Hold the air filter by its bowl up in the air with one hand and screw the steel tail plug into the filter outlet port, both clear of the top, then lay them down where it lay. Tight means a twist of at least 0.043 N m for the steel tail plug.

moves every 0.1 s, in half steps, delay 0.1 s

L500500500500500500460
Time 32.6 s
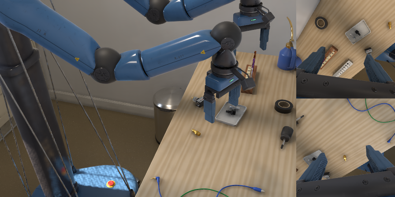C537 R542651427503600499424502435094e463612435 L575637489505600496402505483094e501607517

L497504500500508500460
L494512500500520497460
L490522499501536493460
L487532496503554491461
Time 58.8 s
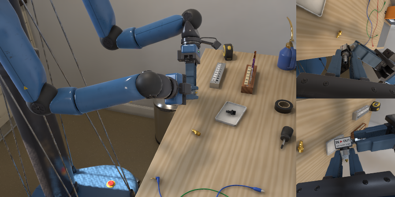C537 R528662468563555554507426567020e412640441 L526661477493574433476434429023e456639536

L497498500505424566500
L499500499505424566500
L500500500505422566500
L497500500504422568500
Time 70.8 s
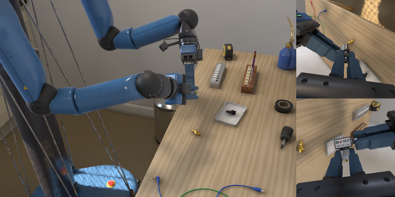C537 R528662468563555554507426567020e412640441 L525661476498575434526564572013e453639537

L499500499498578431500
L499498499499578432500
L500498500499576432500
L500500500498578434500
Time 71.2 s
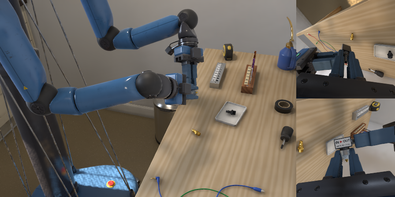C537 R528662468563555555507426567020e412640441 L525661476498575434587534536013e453640537

L500500500498578434500
L499500499499576432500
L499498499498576431500
L499498499498578431500
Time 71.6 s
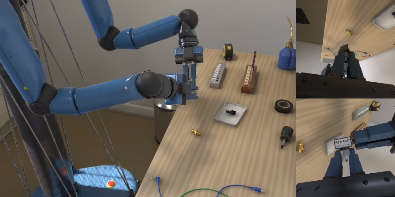C537 R528662468563555555507426567020e412640441 L525661476498575434597485479013e453640537

L499498499499578432500
L500500500498578434500
L500500500498578434500
L500500500498576431500
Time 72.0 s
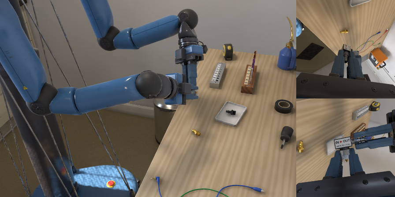C537 R528662468563555555507426567020e412640441 L525661476498575434550444434013e453639537

L499498499498574434500
L499498499498556451500
L499498499500536469510
L500500500500518486500
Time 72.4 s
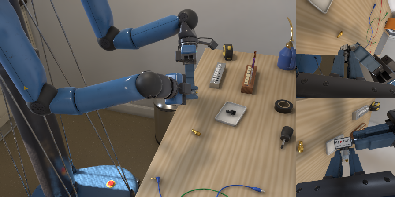C537 R528662468563555555507426566020e412640440 L525661476498575434483435426013e453640537

L500500500
hold
hold
hold
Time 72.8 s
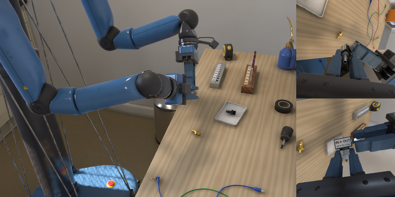C537 R528662468563555554507426567020e412640441 L525661476498575434473436428023e453639537

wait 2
L499500501500466528500
L497500500501434557500
L499498499502424566500
L500498500502424566500
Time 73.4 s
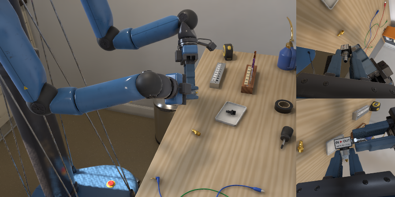C537 R528662468563555554507426567020e412640441 L525661476498575434515435426023e452640537

L500500500501422568500
L500500500501422568500
L500498500501424568500
L499498501501424568500
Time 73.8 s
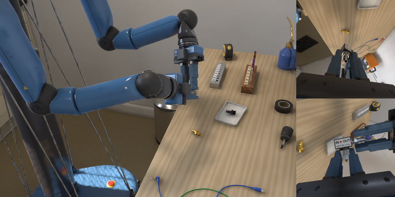C537 R528662468563555554507426567020e412640441 L525661476499575434580461455023e452640537

L499500501501424568500
L499500499501424568500
L499500499501424568500
L500500500501424568500
